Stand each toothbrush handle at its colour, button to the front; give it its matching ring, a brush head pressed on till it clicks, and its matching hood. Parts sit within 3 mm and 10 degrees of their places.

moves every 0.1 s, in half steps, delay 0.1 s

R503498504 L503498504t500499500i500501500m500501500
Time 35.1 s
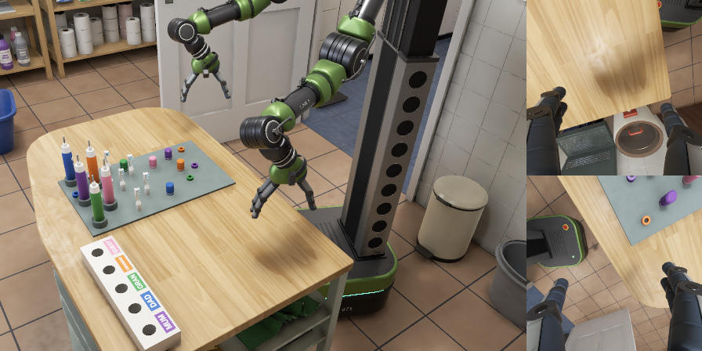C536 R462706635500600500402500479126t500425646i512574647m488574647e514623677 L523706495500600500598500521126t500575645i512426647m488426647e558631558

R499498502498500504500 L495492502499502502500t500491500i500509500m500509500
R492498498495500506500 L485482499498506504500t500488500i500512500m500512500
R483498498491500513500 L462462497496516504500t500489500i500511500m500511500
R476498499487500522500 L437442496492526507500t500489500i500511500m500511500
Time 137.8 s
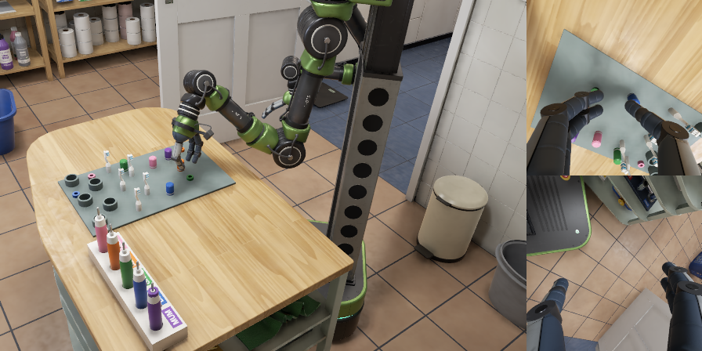C536 R532763697464593504408463511126t500425646i512574647m488574647e621695687 L455724564500600500451500413030t500524645i512477646m488477647e534720584

L500546544
L501532522500502500500
L501520508
L502510502
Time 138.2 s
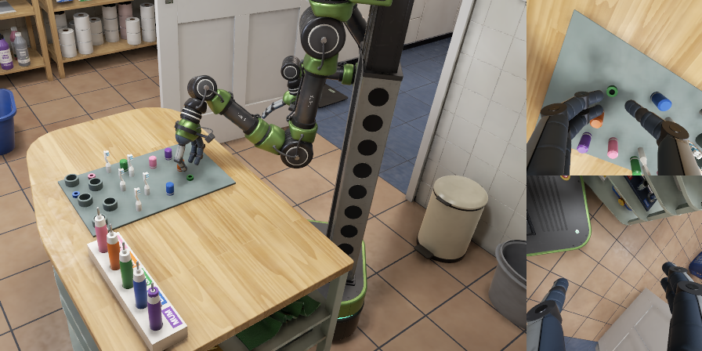C536 R532763697464593504408463511126t500425646i512574647m488574647e621695687 L455731571500600500450500413030t500524645i512477646m488477647e538720585

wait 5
L500500498
hold
hold
hold
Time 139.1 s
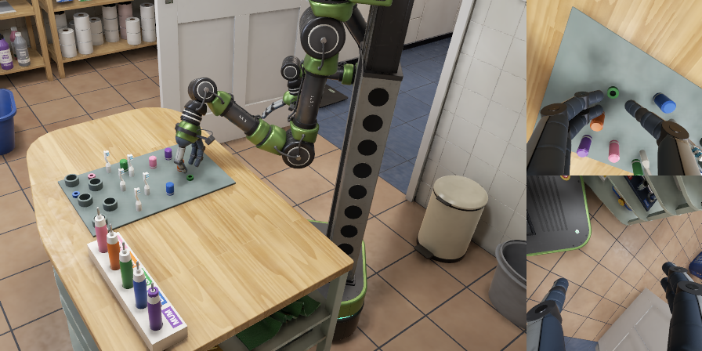C536 R532763697464593504408463511126t500425646i512574647m488574647e621695687 L455732571500600500450500414030t500524645i512477646m488477647e538720585

L500510500t500498500i500502500m500502500
L500522500t500497499i500501500m500502499
L500538500t500499500i500502500m500501500
L500546500t500498500i500501500m500502500
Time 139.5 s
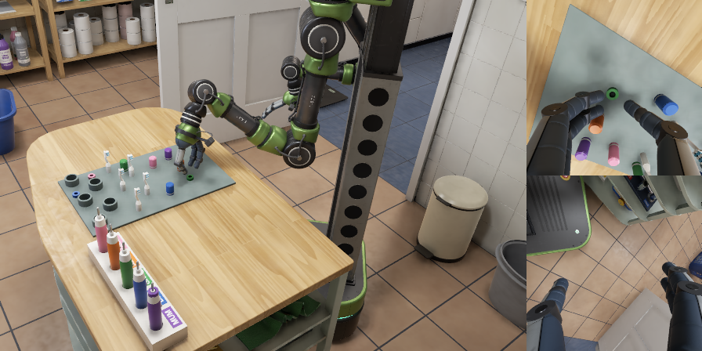C536 R532763697464593504408463511126t500425646i512574647m488574647e621695687 L455735571500600500450500414026t500522645i512478646m488479646e540720585

L500546500t500500501i500501501m500500501
L502536500t500498500i500501500m500502500
L502522500t500501500m500499500
L500512500
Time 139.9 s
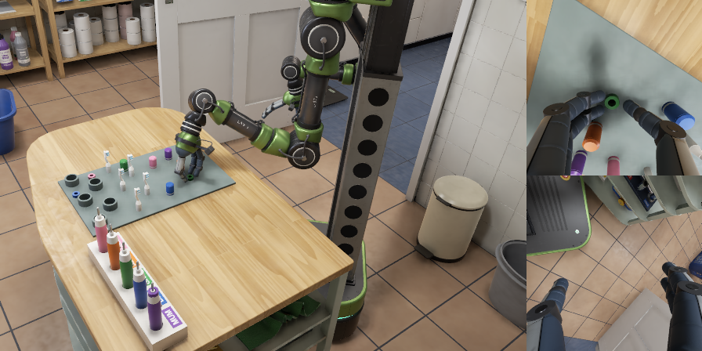C536 R532763697464593504408463511126t500425646i512574647m488574647e621695687 L455742571500600500450500414024t500521645i512479646m488480647e543720585

Lm500499500
Li500499500
Lt500502501
Lt500497501i500504501m500504501
hold
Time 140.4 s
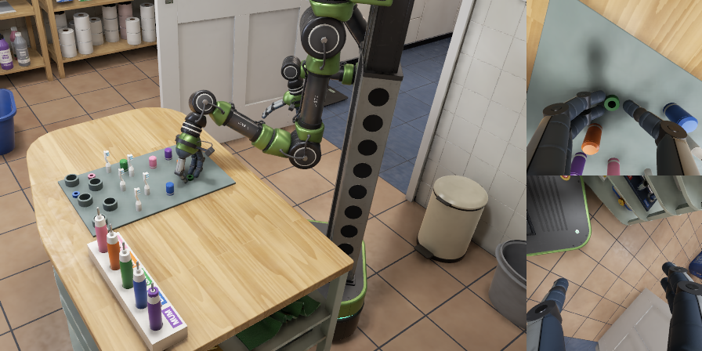C536 R532763697464593504408463511126t500425646i512574647m488574647e621695687 L455742571500600500450500414024t500521645i512480646m488480646e543720585

Lt500496500m500505500
Lt500494500i500506500m500506500
Lt500494500i500506500m500506500
Lt500495500i500506500m500506500
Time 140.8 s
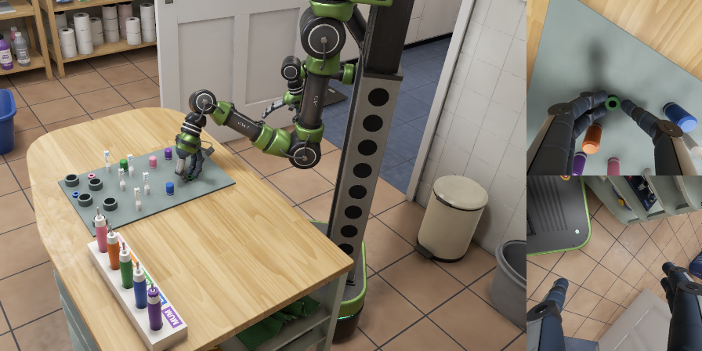C536 R532763697464593504408463511126t500425646i512574647m488574647e621695687 L455742571500600500450500414016t500517646i512484647m488484647e543720585

Lt500497499i500502499m500502499
Lt500494497i500504498m500504498
Lt500493497i500505498m500505498
Lt500493497i500506498
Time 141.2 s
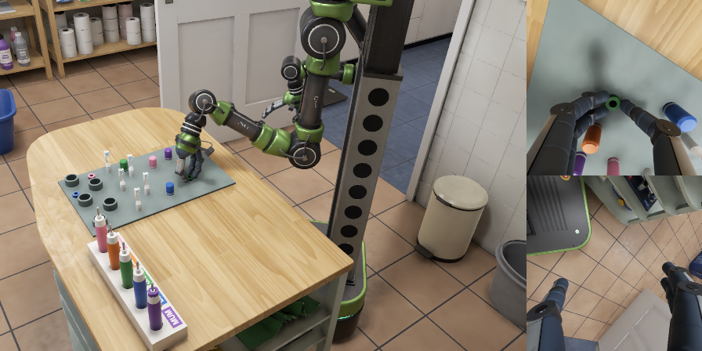C536 R532763697464593504408463511126t500425646i512574647m488574647e621695687 L455742571500600500450500414014t500516645i512485647m488485647e543720585

hold
Lm500505498
hold
hold
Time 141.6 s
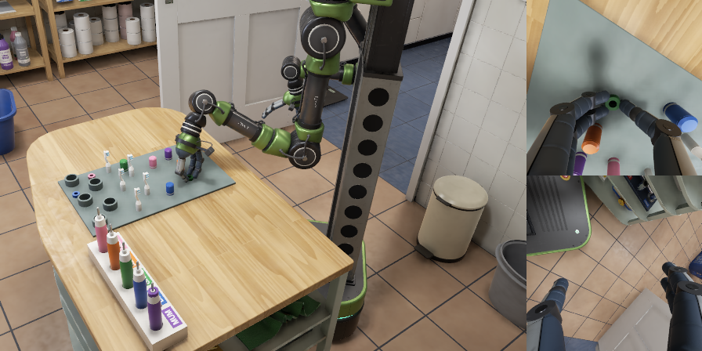C536 R532763697464593504408463511126t500425646i512574647m488574647e621695687 L455742571500600500450500414013t500516645i512485647m488486646e543720585

L500488498
L499472492
L494448467500498500500
L488432440500496500500
L484428411500494500500
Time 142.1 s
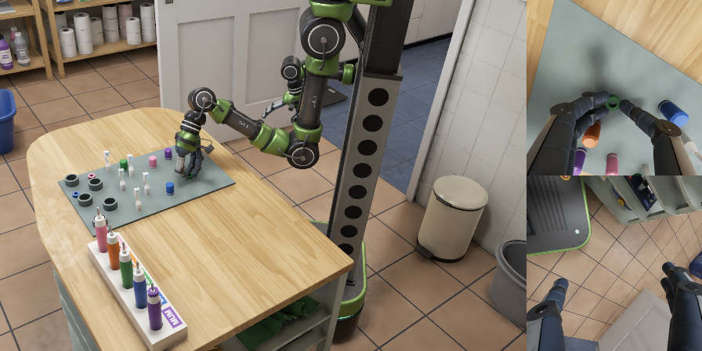C536 R532763697464593504408463511126t500425646i512574647m488574647e621695687 L455737568500600500450500413013t500516645i512485647m488486646e539720585

L480428392500492500500
L479432382500492500500
L478436378500492500500
L478440376500492500500
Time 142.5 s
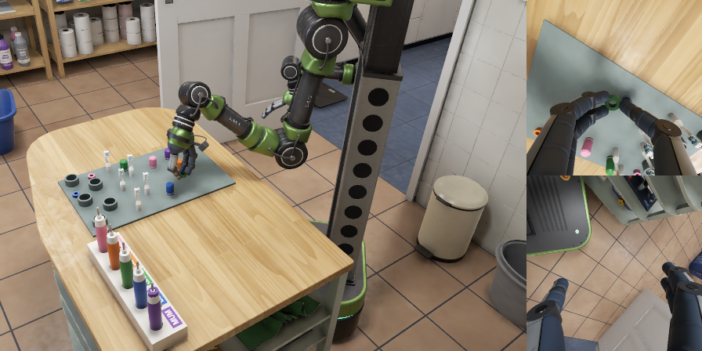C536 R532763697464593504408463511126t500425646i512574647m488574647e621695687 L451724548500600501454501411013t500516645i512485647m488486646e526718580

L478442376498492500500
L476444374498492500500
L476444374498492502500
L476446374498492502500
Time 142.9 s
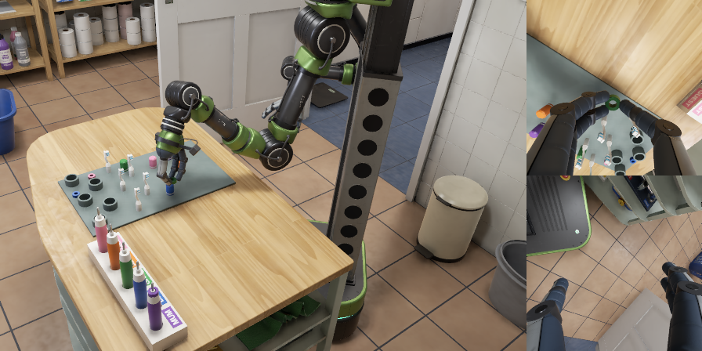C536 R532763697464593504408463511126t500425646i512574647m488574647e621695687 L447716530501600501458501409013t500516645i512485647m488486646e513714570

L478448374498492502500
L477450372498492500500
L477452372500492500500
L477454372500492500500
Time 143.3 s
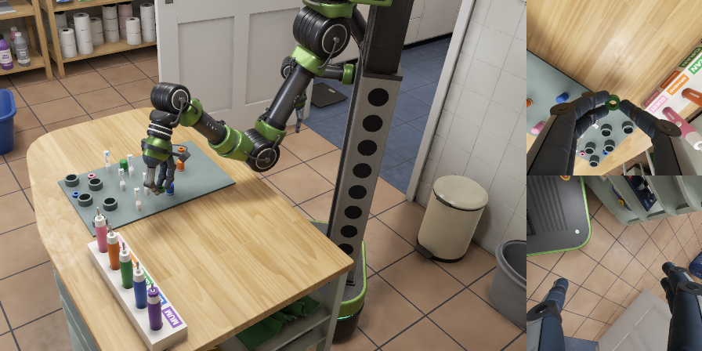C536 R532763697464593504408463511126t500425646i512574647m488574647e621695687 L442706505500600501463501407013t500516645i512485647m488486646e503706557

L479454372498490502500
L477456372498490502500
L477458370498492502500
L477462370498492502500
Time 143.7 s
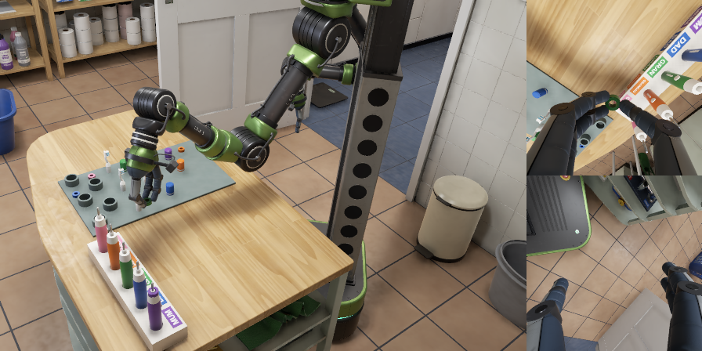C536 R532763697464593504408463511126t500425646i512574647m488574647e621695687 L438699483500600501468501405013t500516645i512485647m488486646e496695544

L479466372498492502500
L480474380498492502500
L482484393498492502500
L484500419
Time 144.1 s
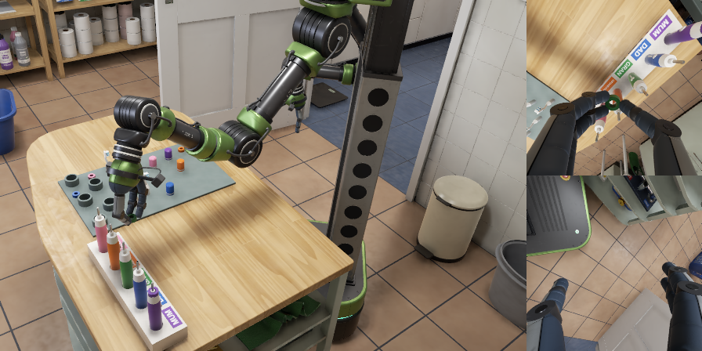C536 R532763697464593504408463511126t500425646i512574647m488574647e621695687 L434695462500600501472501404013t500516645i512485647m488486646e491682531

L491514446
L495518475
L499514492
hold
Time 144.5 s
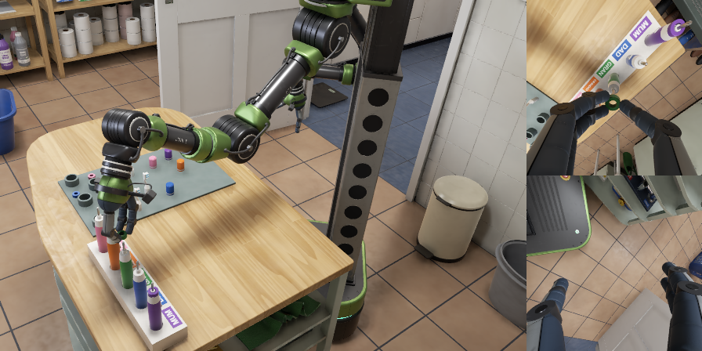C536 R532763697464593504408463511126t500425646i512574647m488574647e621695687 L433697455500600501473500404013t500516645i512485647m488486646e491679528

L502502502500500500500
hold
hold
hold
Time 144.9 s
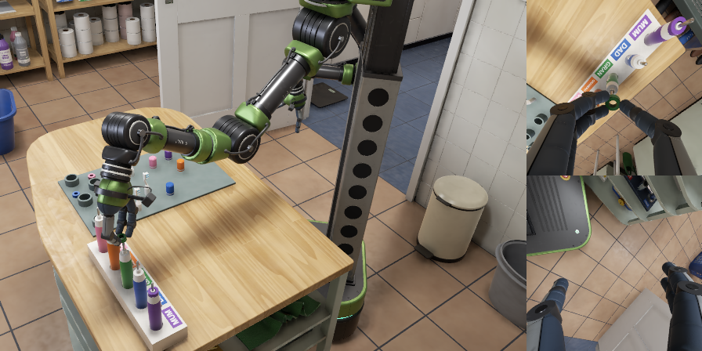C536 R532763697464593504408463511126t500425646i512574647m488574647e621695687 L432698455500600501473501404013t500516645i512485647m488486646e491679528

hold
hold
L503496504
hold
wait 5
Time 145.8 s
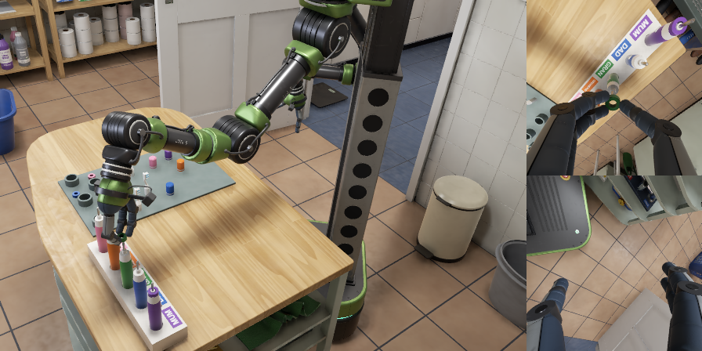C536 R532763697464593504408463511126t500425646i512574647m488574647e621695687 L433698455500600501473501404013t500516645i512485647m488486646e491679528

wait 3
L504498503500500498500
L506500503501500496500
L506504503
L504508503
L502510502
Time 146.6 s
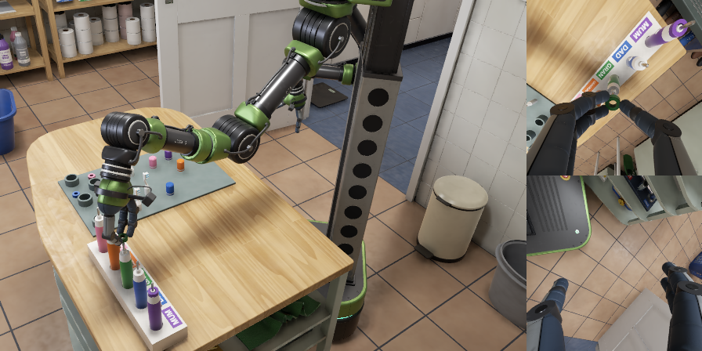C536 R532763697464593504408463511126t500425646i512574647m488574647e621695687 L433699455502600501473501404013t500516645i512485647m488486646e491679528

L502512502
L502512500
L502512500
L502512500
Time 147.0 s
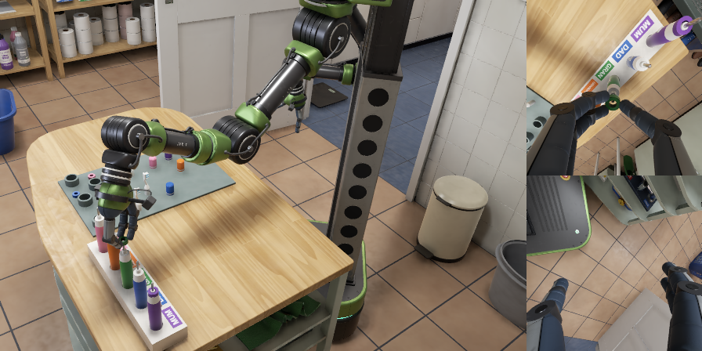C536 R532763697464593504408463511126t500425646i512574647m488574647e621695687 L433701455502600501473501404013t500516645i512485647m488486646e491680529

L504512503
L504512503
L504512503
L502512502
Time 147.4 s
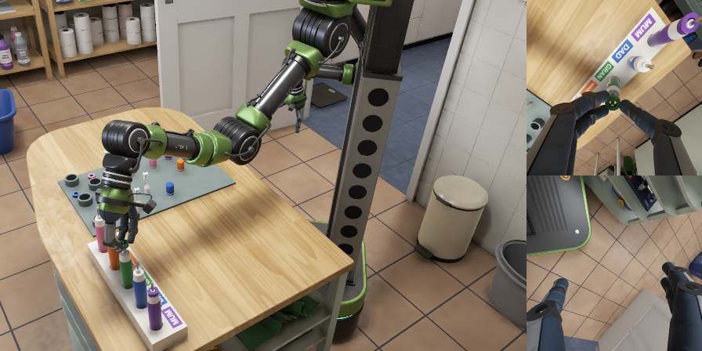C536 R532763697464593504408463511126t500425646i512574647m488574647e621695687 L433704455502600501473501404013t500516645i512485647m488486646e492681529

L502512502
L502512502
L502512502
L502512502
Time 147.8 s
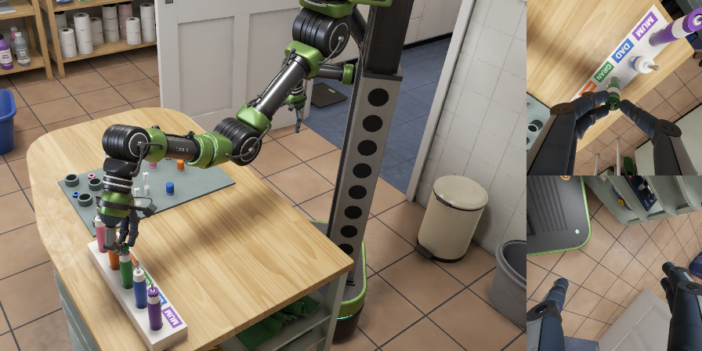C536 R532763697464593504408463511126t500425646i512574647m488574647e621695687 L433706455502600501473501404013t500516645i512485647m488486646e492682530

L502512502
hold
hold
hold
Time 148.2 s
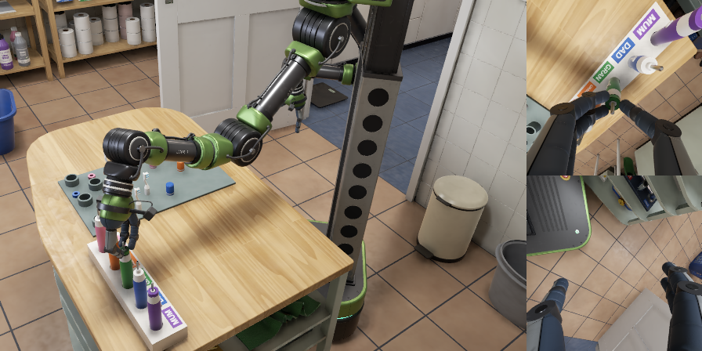C536 R532763697464593504408463511126t500425646i512574647m488574647e621695687 L433708455502600501473501404013t500516645i512485647m488486646e492682530

hold
Lt500497499i500504498m500503499
Lt500499500i500501500m500501500
Lt500501500i500498500m500499500
Lt500502500i500497500m500497500
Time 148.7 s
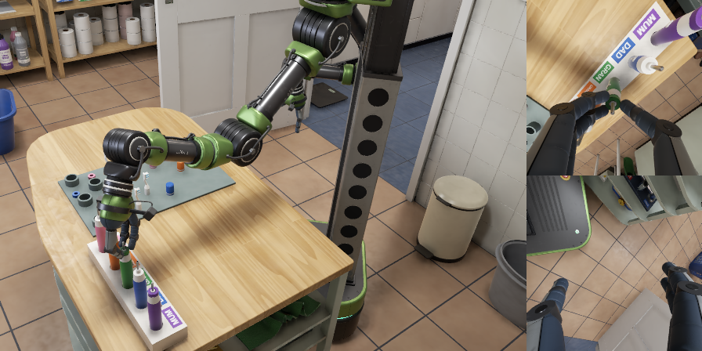C536 R532763697464593504408463511126t500425646i512574647m488574647e621695687 L433708455502600501473501404016t500517646i512484647m488484647e492682530

Lt500504500i500496500m500496500
Li500496500m500496500
hold
Lm500498500
Lt500503500i500497500m500496500
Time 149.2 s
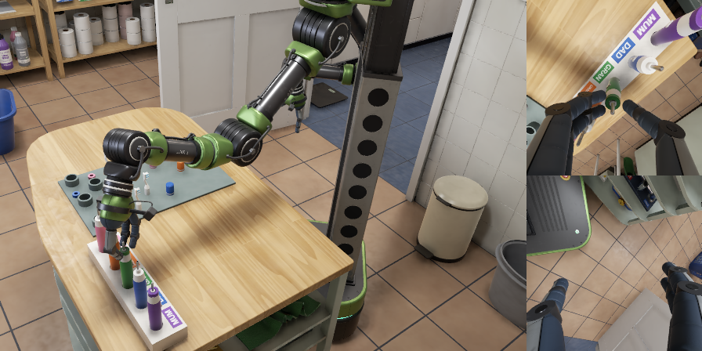C536 R532763697464593504408463511126t500425646i512574647m488574647e621695687 L433708455502600501473501404024t500521646i512479647m488480647e492682530

Lt500503500
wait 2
L502492500
L502480500
L503458510
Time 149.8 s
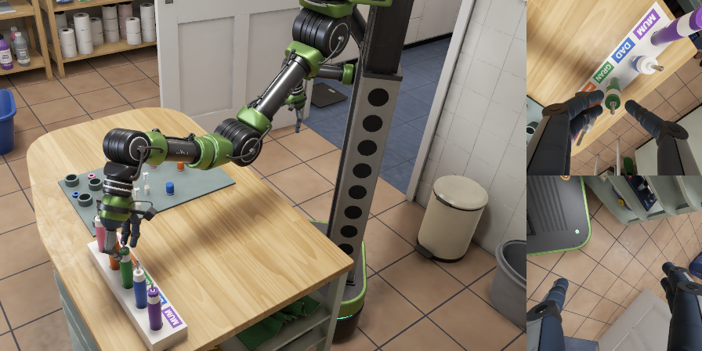C536 R532763697464593504408463511126t500425646i512574647m488574647e621695687 L433707455502600501473501404030t500524646i512477647m488477647e492682530

L505432527500504500500
L505420555500508500500
L509424586500514500500
L509444614500518500500
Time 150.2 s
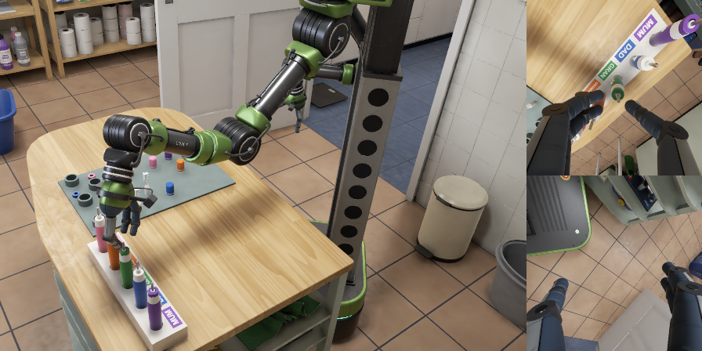C536 R532763697464593504408463511126t500425646i512574647m488574647e621695687 L433696462501600501470501405030t500524646i512477647m488477647e491683532

L511464629500520500500
L510482635500522500500
L512494637502522500500
L512502637502524498500
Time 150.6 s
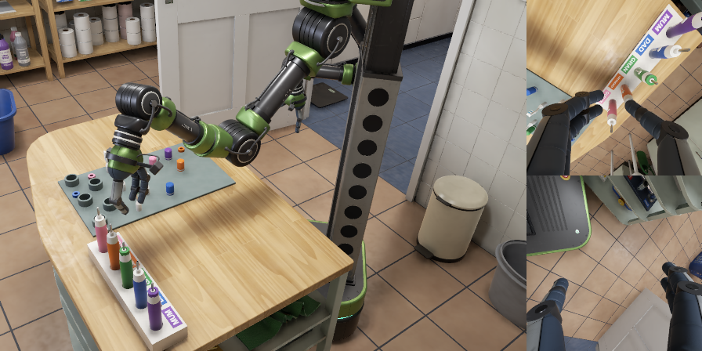C536 R532763697464593504408463511126t500425646i512574647m488574647e621695687 L435691481501600500460500408030t500524646i512477647m488477647e492691542

L512510637502522498500
L512514637502522498500
L512518637502522500500
L510522637502522500500
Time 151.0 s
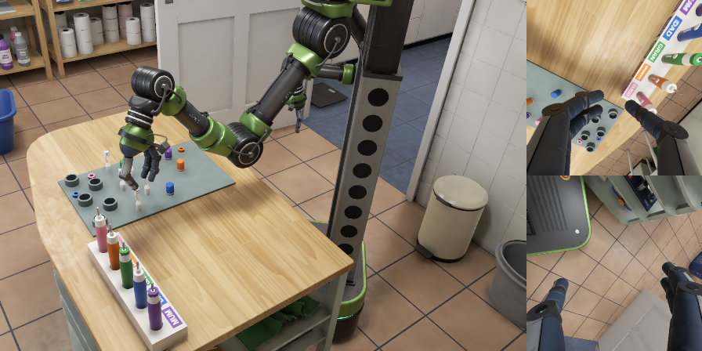C536 R532763697464593504408463511126t500425646i512574647m488574647e621695687 L436693504501600500449501414030t500524646i512477647m488477647e495700553

L510524635500522500500
L510528635500522500500
L513530633502522500500
L513532633502522500500
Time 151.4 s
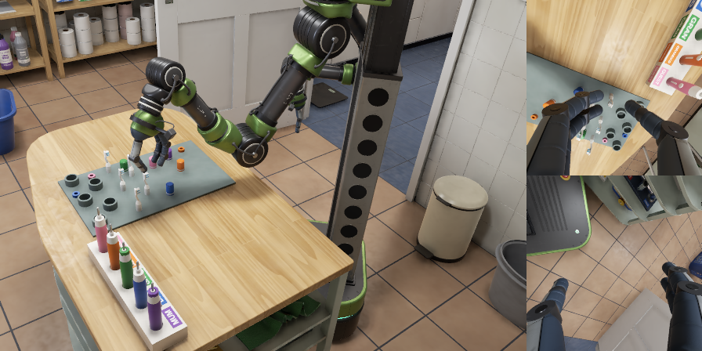C536 R532763697464593504408463511126t500425646i512574647m488574647e621695687 L438697526501600499438500422030t500524646i512477647m488477647e501707566

L511532631502522500500
L511534631502522500500
L511538631502522500500
L511540629502522500500
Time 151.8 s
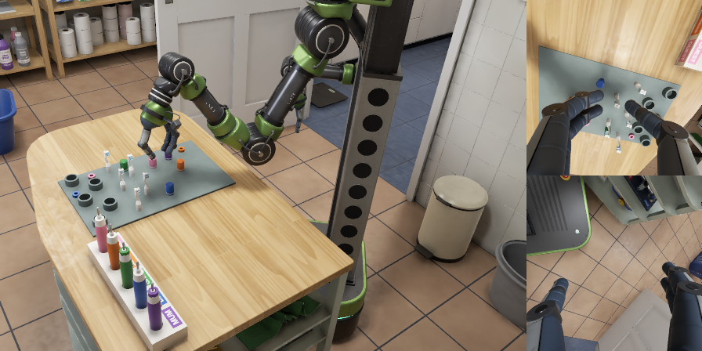C536 R532763697464593504408463511126t500425646i512574647m488574647e621695687 L439704551501600500427500432030t500524646i512477647m488477647e508712576

L511540629500520500500
L510542626500520500500
L509544628502520500500
L510548626502522500500
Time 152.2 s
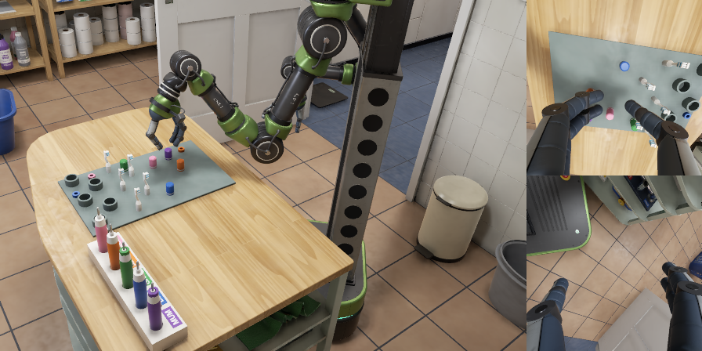C536 R532763697464593504408463511126t500425646i512574647m488574647e621695687 L441711573501600499419500441030t500524646i512477647m488477647e516716584

L511550627502522500500
L510552622502520500500
L510554620502520500500
L509556612502518500500
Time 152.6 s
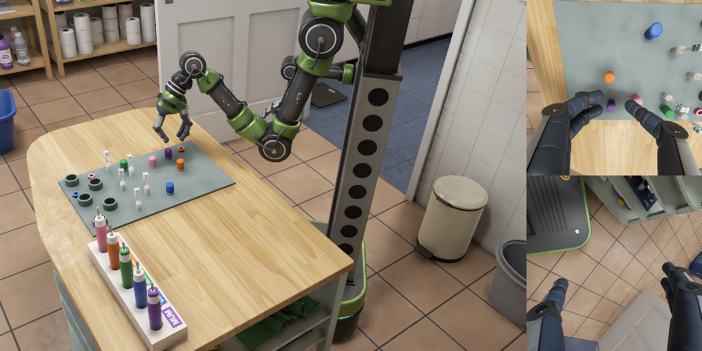C536 R532763697464593504408463511126t500425646i512574647m488574647e621695687 L442720594501600500413500451030t500524646i512477647m488477647e523718589

L509556600500516500500
L506550577500514500500
L505542553502510500500
L504534531
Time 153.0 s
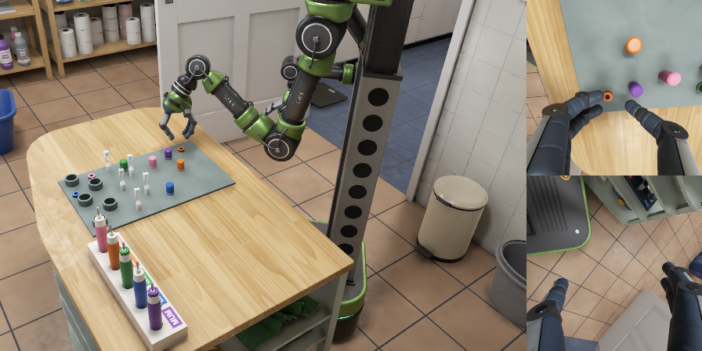C536 R532763697464593504408463511126t500425646i512574647m488574647e621695687 L443729608501600499409500459030t500524646i512477647m488477647e528718591

L502522512
L501512504
hold
hold
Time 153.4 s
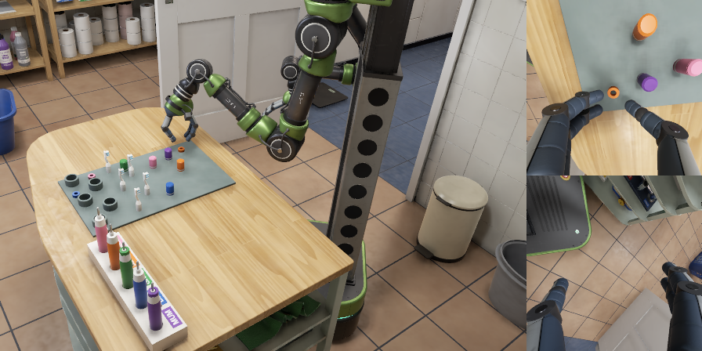C536 R532763697464593504408463511126t500425646i512574647m488574647e621695687 L443732610501600500409501459030t500524646i512477647m488477647e529719591

hold
hold
hold
L500500498
L501502496
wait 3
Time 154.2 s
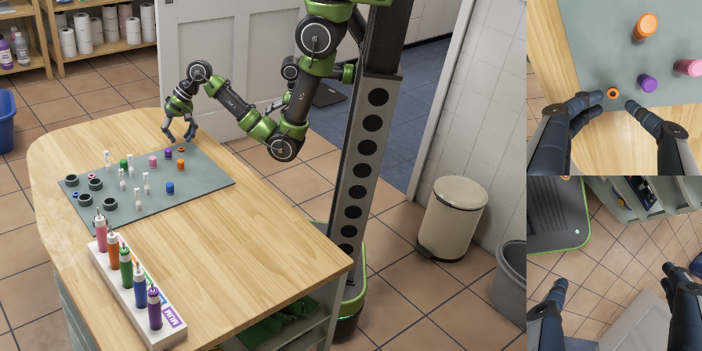C536 R532763697464593504408463511126t500425646i512574647m488574647e621695687 L443732610501600500409501459030t500524646i512477647m488477647e529719590

L500508500t500499500i500501500m500501500
L500520500t500496499i500504499m500503499
L500536498t500499500i500501500m500501500
L502546498i500501500m500501500
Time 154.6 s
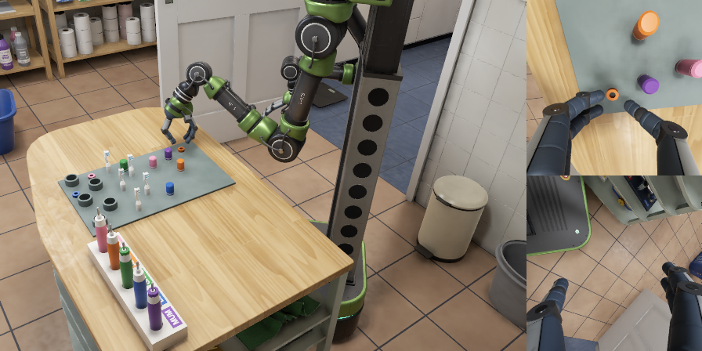C536 R532763697464593504408463511126t500425646i512574647m488574647e621695687 L443736610501600500409501459026t500522645i512479647m488478647e531719590

L502544498
L500536500
L500522500
L500514500
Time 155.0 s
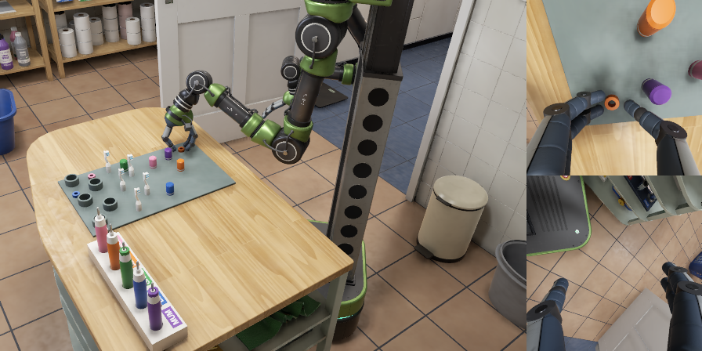C536 R532763697464593504408463511126t500425646i512574647m488574647e621695687 L443742610501600500409501459027t500522646i512479647m488479647e533719589

hold
hold
Lt500496500i500504500m500504500
Li500505500m500505500
Lt500495500i500505500m500505500
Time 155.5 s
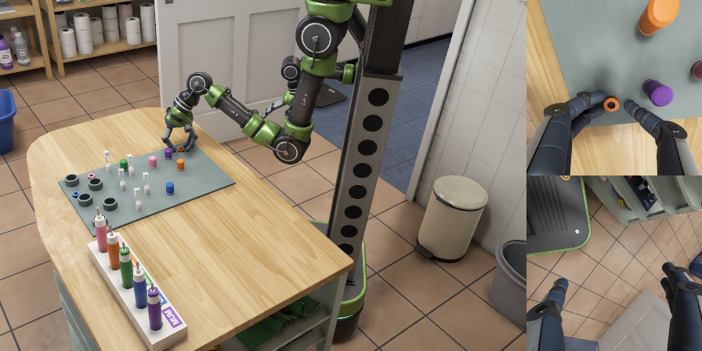C536 R532763697464593504408463511126t500425646i512574647m488574647e621695687 L443742610500600500409500459024t500521645i512480647m488480647e533719589

Lt500495500i500505500m500505500
Lt500495500i500505500m500505500
Lt500495500i500505500m500505500
Lt500497500i500505500m500505500
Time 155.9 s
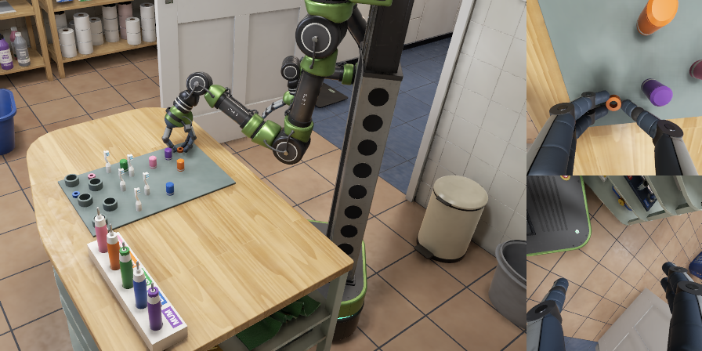C536 R532763697464593504408463511126t500425646i512574647m488574647e621695687 L443742610500600500409500459014t500518646i512486647m488486647e533719589

Lt500498499i500501499m500501499
Lt500495498i500503498m500503498
Lt500493497i500504498m500504498
hold
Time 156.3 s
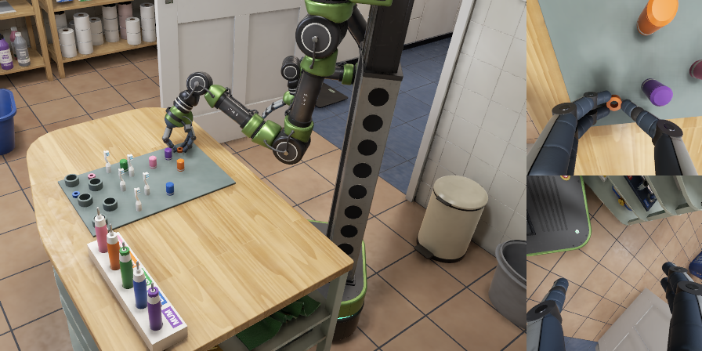C536 R532763697464593504408463511126t500425646i512574647m488574647e621695687 L443742610500600500409500459013t500517645i512487646m488488646e534719589

hold
L502488500
L501468496
L495436477500496500500
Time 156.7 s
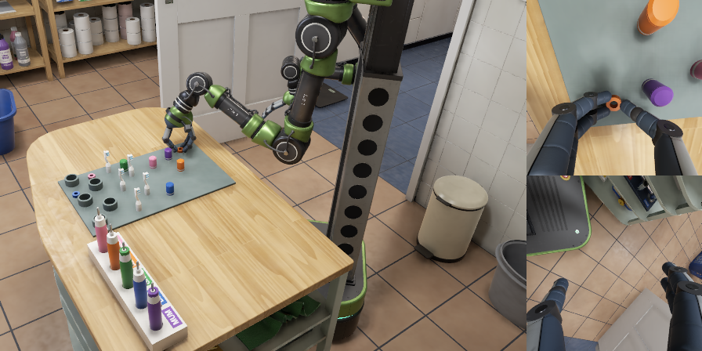C536 R532763697464593504408463511126t500425646i512574647m488574647e621696687 L443741610501600500409501459012t500517645i512487646m488488646e533719589

L494414455500492500500
L490406426500488500500
L488410406500484500500
L484420389500482500500
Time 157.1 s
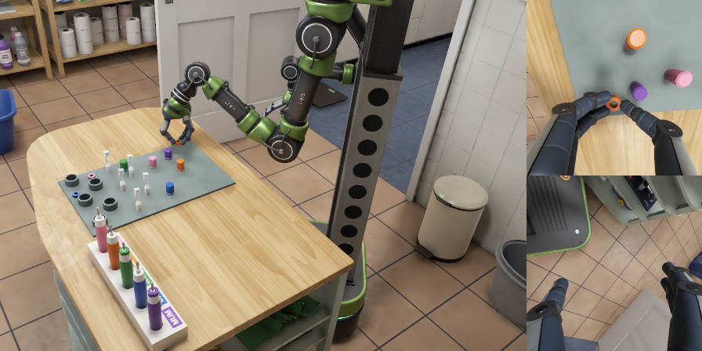C536 R532763697464593504408463511126t500425646i512574647m488574647e621695687 L441726599500600501411500454012t500516645i512487646m488488646e526718589

L484428379498480500500
L482436375498478500500
L483442371498478500500
L483448371498478500500
